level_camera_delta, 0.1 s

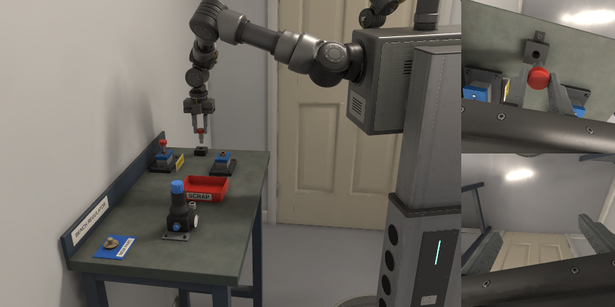R 512 376 1618, 0 100 0, -99 0 -10, 110. L -133 546 1521, -1 100 0, 98 1 -18, 29. Base. Camera 649, -1 39 92, 100 4 0

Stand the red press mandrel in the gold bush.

R500500499500500500500 L521478467500500500471 B500500500
